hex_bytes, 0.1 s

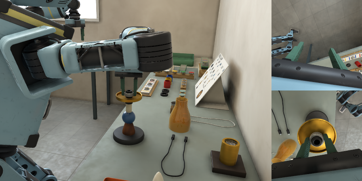R -21 318 875, 0 100 0, -100 0 10, 39. L -371 168 1433, 1 100 0, 76 -1 65, 74. Base. Camera 529, 1 33 94, 100 -2 0

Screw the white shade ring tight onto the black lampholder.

8058008007F0819AA9BC4800800800800800800533800800800
